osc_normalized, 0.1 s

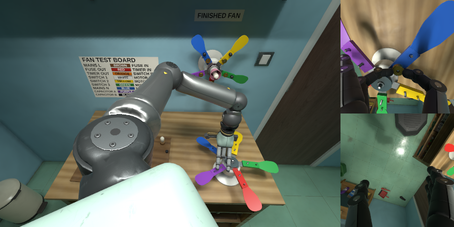R 522 -270 453, 0 0 -100, 0 100 0, 126, tips 0 -75 145, 23 74 147, 0 74 147, -23 74 147. L 511 351 118, -3 -6 -100, 57 82 -6, 17, tips 0 19 129, 23 -100 132, 0 -15 129, -23 -103 128. Base. Head 64 42. Camera 93 76 783, 32 66 -67, 90 -44 0

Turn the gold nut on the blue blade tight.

[0.000, 0.000, 0.000, 0.000, 0.000, 0.000, -1.00, 0.000, 0.000, 0.000, 0.000, 0.000, 0.000, 0.000, 0.000, 0.000, 0.000, 0.000, 0.000, -0.003, -0.001, 0.000, 0.003, 0.000, -0.346, 0.97, 0.000, 0.000, 0.000, 0.000, 0.000, 0.000, 0.000, 0.000, 0.000, 0.000, 0.000, 0.000, 0.000, 0.000, 0.000, 0.000, 0.000]
